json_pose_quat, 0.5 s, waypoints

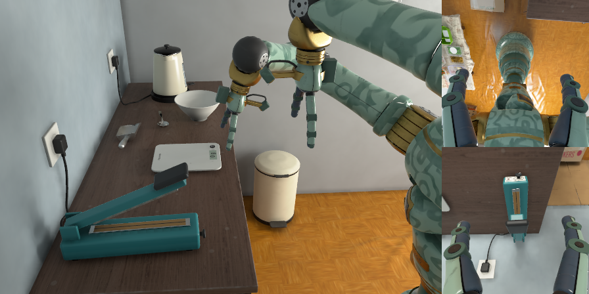R 457 -180 286, 26 1 -96, -5 100 0, 83, tips 0 -50 97, 0 49 97. L 357 16 400, 0 0 -100, 0 -100 0, 83, tips 0 50 96, 0 -49 97. Camera 505 502 643, -5 -87 -49, -100 6 0
{"right": {"position": [0.457, -0.180, 0.286], "rotation": [0.132, -0.027, 0.991, 0.003], "gripper": 0.083, "thumb": [0.000, -0.050, 0.097], "index": [0.000, 0.049, 0.097]}, "left": {"position": [0.357, 0.016, 0.400], "rotation": [0.001, 1.000, 0.000, -0.002], "gripper": 0.083, "thumb": [0.000, 0.050, 0.096], "index": [0.000, -0.049, 0.097]}}

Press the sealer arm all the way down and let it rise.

{"done": true}
